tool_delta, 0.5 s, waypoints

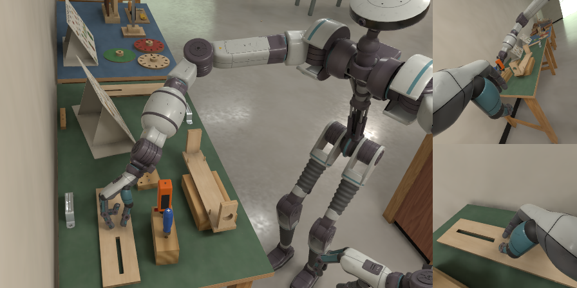R -201 1048 911, 15 86 -49, -96 0 -29, 6, tips 21 39 153, 24 77 155, 9 54 93. L 420 868 629, -28 92 27, 75 39 -54, 44, tips 21 -26 153, 30 -90 155, 6 -90 155. Base. Camera 1888, 8 60 80, 99 -13 0

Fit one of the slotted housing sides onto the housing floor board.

R500500500500500500531t500477500i497522499m500501500 L500500500t500500500i500500500m500501500 B500500500
